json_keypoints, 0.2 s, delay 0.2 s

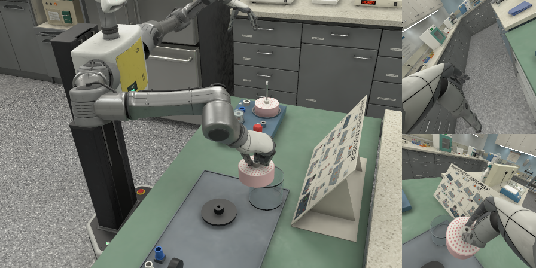R 716 -425 247, -11 27 -96, 93 38 0, 6, tips 16 34 134, 18 65 136, 7 48 69, -11 45 61. L 444 538 275, -1 0 -100, -93 -36 1, 104, tips 9 10 133, 25 -112 135, 7 -113 135, -11 -113 131. Base. Camera 888 -1304 954, -29 77 -56, 95 31 -7
{"right": {"points": [728.9, -458.0, 362.0, 703.7, -430.1, 247.3, 728.0, -420.2, 247.4], "thumb": [15.9, 34.1, 133.9], "index": [17.6, 65.1, 135.6], "middle": [6.9, 47.8, 68.6], "ring": [-10.6, 45.4, 60.8]}, "left": {"points": [444.3, 538.8, 395.2, 386.0, 516.0, 275.6, 501.3, 560.6, 274.8], "thumb": [8.8, 9.9, 133.1], "index": [24.9, -112.5, 134.8], "middle": [6.5, -112.6, 135.3], "ring": [-11.4, -113.2, 131.3]}, "base": [0.0, 0.0, 0.000]}

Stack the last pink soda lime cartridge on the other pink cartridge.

{"right": {"points": [716.7, -373.3, 396.0, 695.3, -343.7, 281.3, 714.1, -336.8, 281.3], "thumb": [17.9, 53.5, 127.8], "index": [20.5, 44.8, 127.9], "middle": [6.9, 48.3, 67.4], "ring": [-11.6, 46.4, 59.8]}, "left": {"points": [444.0, 539.6, 394.9, 385.7, 516.7, 275.3, 501.1, 561.3, 274.5]}}
